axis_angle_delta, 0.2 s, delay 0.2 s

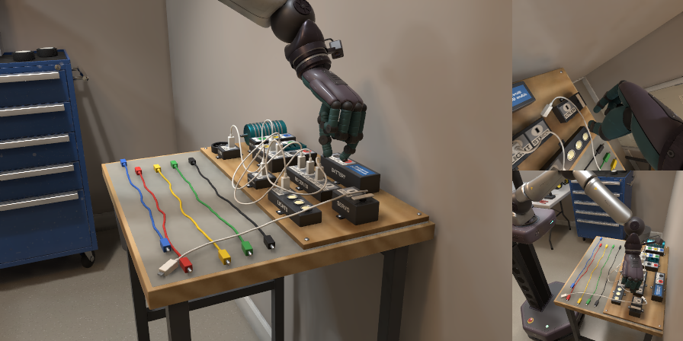R 682 -192 945, -16 -7 -99, 39 -92 1, 7, tips 15 31 124, 15 62 125, 6 44 74, -10 40 66, -22 39 59. Base. Camera 265 -842 1190, 36 87 -34, 92 -39 -2

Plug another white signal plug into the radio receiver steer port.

position: -0.8 -1.7 -3.3; rotation: 0.12 -0.46 -0.88 18.5; thumb: 0.0 0.0 0.0; index: 0.0 0.0 0.0; middle: 0.0 0.0 0.0; ring: 0.0 0.0 0.0; little: 0.0 0.0 0.0
base: 0.0 0.0 0.0
